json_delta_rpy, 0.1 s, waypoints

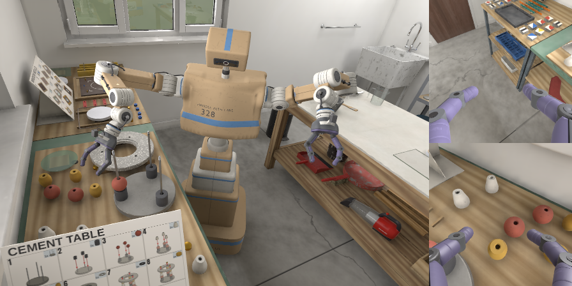R 520 -468 937, 68 -33 -65, -43 -90 0, 73, tips 0 -45 146, 0 44 146. L 511 375 1105, 77 -1 -64, -1 -100 0, 60, tips 0 38 146, 0 -38 146. Base. Camera 1224 22 1634, -81 -3 -59, -10 99 8

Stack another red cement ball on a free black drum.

{"right": {"position": {"x": 21.1, "y": -46.4, "z": -44.0}, "rotation": {"roll": -0.3, "pitch": -0.6, "yaw": -16.4}, "thumb": {"thumb_x": 0.0, "thumb_y": -0.2, "thumb_z": 0.0}, "index": {"index_x": 0.0, "index_y": 0.3, "index_z": 0.0}}, "left": {"position": {"x": 0.2, "y": -0.2, "z": 0.0}, "thumb": {"thumb_x": 0.0, "thumb_y": 0.7, "thumb_z": 0.0}, "index": {"index_x": 0.0, "index_y": -0.6, "index_z": 0.0}}, "base": {"forward": -0.1, "left": 0.0, "turn_left": 0.0}}
